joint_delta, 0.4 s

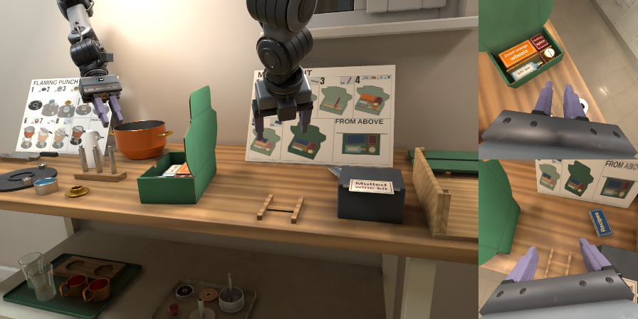R joints 33 86 -99 107 6 6 -138, 302 -382 174, 44 46 -77, 79 -61 9, 81. L joints 46 44 -126 126 -2 -32 -151, 110 28 180, -5 -61 -79, -100 8 0, 25. Torso joints 789. Base. Camera -228 -868 336, 62 73 -30, 75 -66 -6

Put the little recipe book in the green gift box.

R582365513308403572539500 L500500500500499501501500 B500500500
